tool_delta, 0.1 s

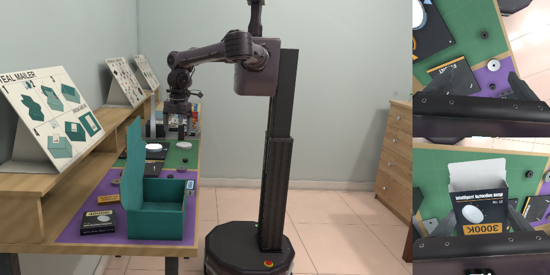R -119 365 1564, -9 94 -33, 14 -32 -94, 88. L -110 342 1292, 0 100 1, 87 0 -48, 102. Base. Camera 504, 1 28 96, 100 -3 0

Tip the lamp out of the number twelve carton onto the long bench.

R504477491504501531496 L512495503500500506504 B500500500
